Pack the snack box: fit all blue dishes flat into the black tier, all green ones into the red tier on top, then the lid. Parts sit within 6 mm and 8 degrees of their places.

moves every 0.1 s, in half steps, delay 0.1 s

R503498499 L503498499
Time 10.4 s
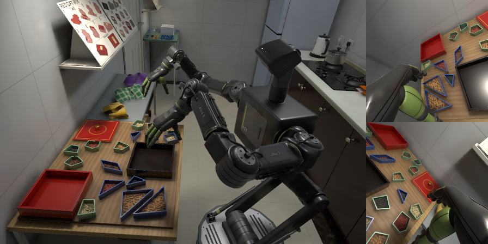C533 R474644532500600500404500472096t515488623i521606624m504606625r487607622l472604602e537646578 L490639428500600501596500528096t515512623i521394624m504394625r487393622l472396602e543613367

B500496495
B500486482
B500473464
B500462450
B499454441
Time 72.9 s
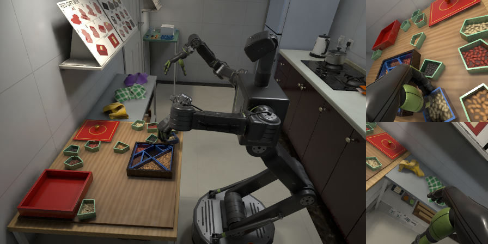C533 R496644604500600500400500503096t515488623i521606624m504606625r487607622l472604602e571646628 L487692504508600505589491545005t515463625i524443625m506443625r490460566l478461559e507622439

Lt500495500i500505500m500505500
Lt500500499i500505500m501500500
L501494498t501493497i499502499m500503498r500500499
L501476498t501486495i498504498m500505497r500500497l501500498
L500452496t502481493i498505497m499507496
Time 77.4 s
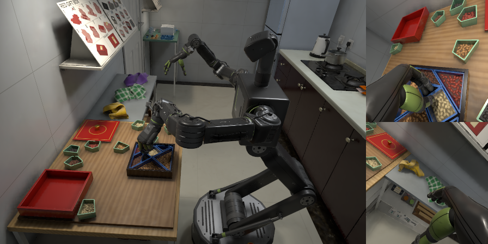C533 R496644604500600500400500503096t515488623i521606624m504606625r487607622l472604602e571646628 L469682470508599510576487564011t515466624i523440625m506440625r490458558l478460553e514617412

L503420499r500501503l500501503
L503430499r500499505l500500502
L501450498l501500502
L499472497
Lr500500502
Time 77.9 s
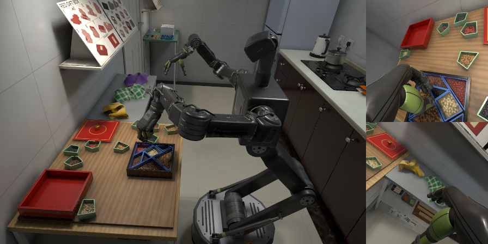C533 R496644604500600500400500503096t515488623i521606624m504606625r487607622l472604602e571646628 L469666470508599510576487564013t515467624i523439625m506439625r490459564l479461557e515610412

Ll500500502
hold
Lr500501501 B500501499
B503508495
B507521487
B512535477
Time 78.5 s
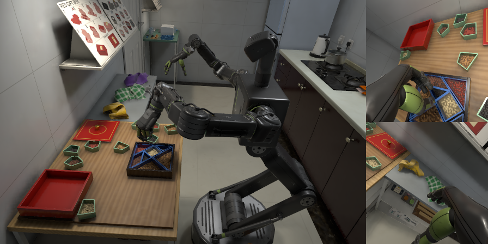C533 R497644603500600499400500505096t515488623i521606624m504606625r487607622l472604602e572646624 L467666470508599509577488563013t515467624i523439625m506439625r490460566l478461559e512610409

B515545471
B518551467
B518553466
B517548469
B514539474
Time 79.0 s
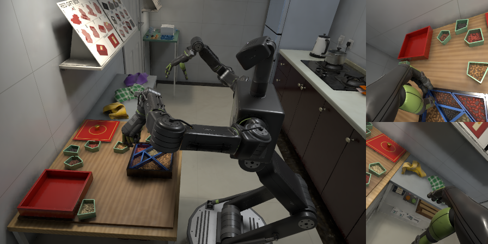C533 R499644586500600500401500517096t515488623i521606624m504606625r487607622l472604602e576646600 L453667457510599509584487553013t515467624i523439625m506439625r490460566l478461559e491610394

B510528482
B504514491
hold
hold
hold
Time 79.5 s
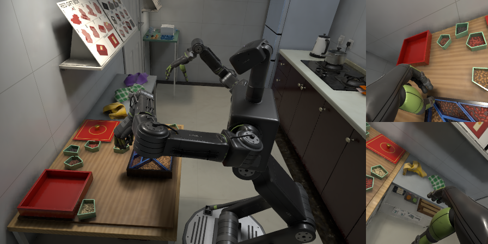C533 R500644583500600500402500521096t515488623i521606624m504606625r487607622l472604602e578646593 L450666456510599508586487550013t515467624i523439625m506439625r490460566l478461559e485610390

hold
hold
hold
hold
hold
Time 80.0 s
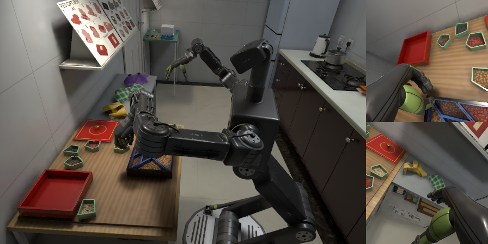C533 R499644583500600500402500520096t515488623i521606624m504606625r487607622l472604602e577646593 L449667456510599508585487550013t515467624i523439625m506439625r490460566l478461559e485610390

hold
hold
Lt500504501i501494501m500498501
Lt500523503i502473501m501484502r500500507l501501503
Lt499545497i500454495m500459498r498487533l500498521
Lt500557486i499444484m499447490r495449548l496472544
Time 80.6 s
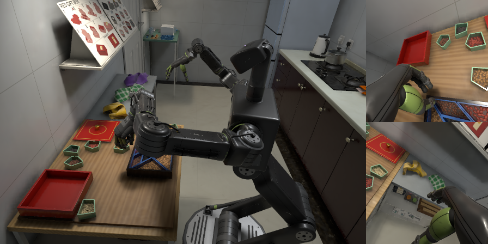C533 R500644583500600500402500521096t515488623i521606624m504606625r487607622l472604602e577646593 L449666456510599508586487550038t514480627i525423627m506430627r490460570l479462561e485610390

Lt498546481i497461484m497449482r495421534l490431534
Lt500528483i497479488r499423507l488420506
Lt501512490i498489492m499485490l493443485
Li499494496m500495496r502481491l500477484
Lt501499501i500500501m500502502r501499500l503496496
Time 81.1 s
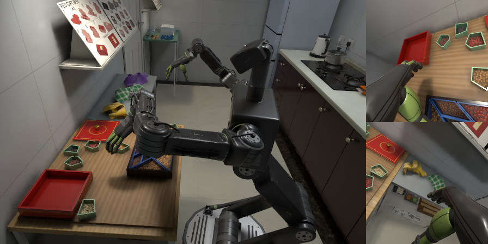C533 R500644583500600500402500520096t515488623i521606624m504606625r487607622l472604602e577646593 L449666456510599508586487550096t514535607i521372608m504371609r487373607l467381590e485610390

L488496489500504500500t500496504i500504504m500504504r500505504l504502502
L471492474499512502500i500505504m500504504r500505504l502502502
L449490460498518503500t500495504i500506504m500504504r500505504l501502503
L431492447498524503500t500496504i500505504m500505504
L418496437498530503500m500504503
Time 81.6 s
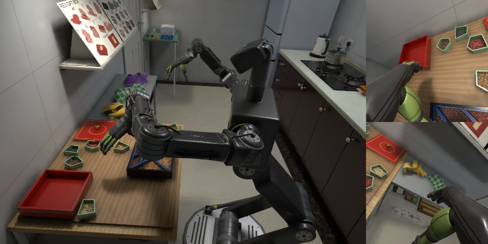C533 R500644583500600500402500521096t515488623i521606624m504606625r487607622l472604602e577646593 L440665450509599506591489541096t515531611i521377613m504376614r487377611l471381590e487612384

L411498431499534506500t500497502
L407498429499534506500t500500499e512514463
L407498429499534506500t500502499e507514476
L407498429499536506500t500499500i500501500e506516481
L409500430501534507500t500494504i500504502m500502501
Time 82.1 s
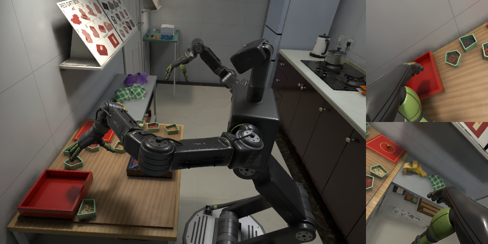C533 R499644583500600500402500521096t515488623i521606624m504606625r487607622l472604602e577646593 L415665430506600501599493510096t515529613i521380615m504379616r487378612l472383593e489616375

L410508432501532507500t500489505i500506502m500503501
L416524438501530507500t500489505i500506502m500504501
L432540450501526507500t500505497i500496498m500498499
L452558463501520505500t500508496m500497499
L472558480t500508496
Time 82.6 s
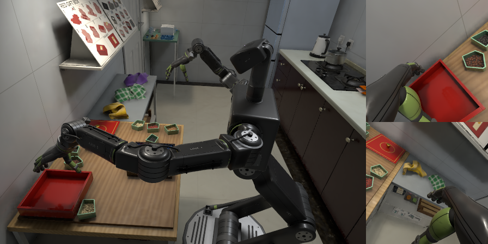C533 R499644583500600500402500521096t515488623i521606624m504606625r487607622l472604602e577646593 L393672414502600500598498482096t515522617i521383616m504381616r487378612l472383593e486626380

L489546491501504503500
L498526499
hold
hold
hold
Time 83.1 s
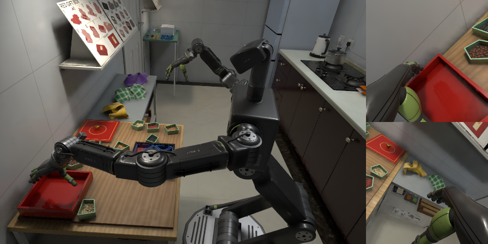C533 R500644583500600500402500520096t515488623i521606624m504606625r487607622l472604602e577646593 L390681412500600500598500479096t515527614i521379615m504379616r487378612l472383593e485630381

L502508497502500501500
L501520494502498501500
L503530495502498501500
L502534497
L501536498
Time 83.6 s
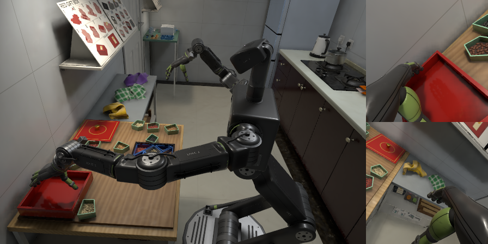C533 R499644583500600500402500521096t515488623i521606624m504606625r487607622l472604602e577646593 L390687411500600501598501480096t515527614i521379615m504379616r487378612l472383593e485633380

L501534498e501510505
L503526499
L503516499
L503508499
hold
